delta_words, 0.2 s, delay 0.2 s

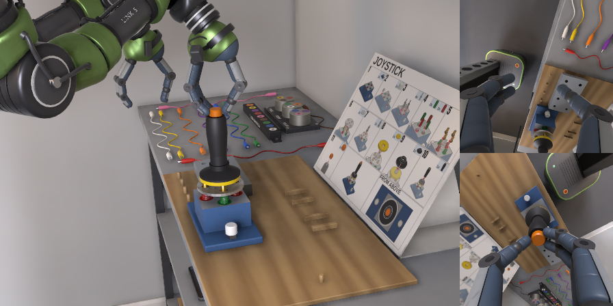R -43 347 1091, 0 100 -2, -97 1 25, 19, tips 0 -17 145, 12 19 146, -12 19 147. L -211 400 1349, -6 100 -3, 91 7 40, 68, tips 0 43 145, 12 -42 146, -12 -42 147. Base. Camera 601, -2 37 93, 100 6 0

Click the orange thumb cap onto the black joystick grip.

R up 2 open 8t500495500i500503500m500503500 L right 0 tipaway 0 open 1t500500500i500500500m500499500 B500500500
